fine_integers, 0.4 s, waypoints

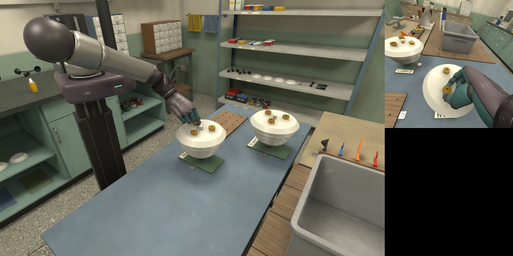R 417 283 163, 5 42 -90, 100 -4 4, 8, tips 14 32 124, 15 65 125, 7 45 63, -10 43 56, -22 42 51. Base. Camera 1017 -152 577, -70 49 -51, 59 81 -3
41717,28271,16266,-20264,-19636,-4888,828,1420,3183,12359,1501,6496,12536,655,4528,6292,-1042,4321,5611,-2191,4171,5127,0,0,0

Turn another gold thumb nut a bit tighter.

41721,28314,16321,-20386,-19541,-4931,1677,1388,2480,12374,1478,7174,12562,653,4530,6389,-1047,4281,5687,-2148,4172,5140,4,-5,-3
